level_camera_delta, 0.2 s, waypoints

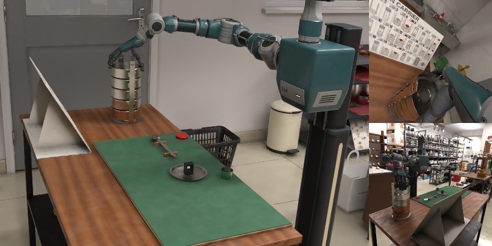R -215 509 2027, -5 100 2, -100 -5 -4, 96, tips 15 -19 119, 21 114 120, 4 114 122, -13 111 120, -28 104 103. Base. Camera 737, 2 34 94, 100 -5 0

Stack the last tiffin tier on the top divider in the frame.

R501502500t500499500i500501500m500501500r500501500l500500500 B500500500
